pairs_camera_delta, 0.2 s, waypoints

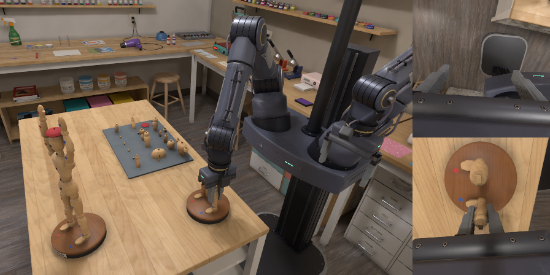R 28 191 900, -7 85 52, 83 -24 50, 20. L 369 86 759, -7 85 52, -60 -45 66, 110. Base. Camera 707, 7 -85 -52

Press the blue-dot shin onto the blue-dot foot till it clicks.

R: position x=+0 y=-2 z=-1 grip=+16 | L: position x=+0 y=+0 z=+0 rotation rx=-0.1 ry=+0.0 rz=+0.0 | base forward=+0 left=+0 turn_left=+0.0
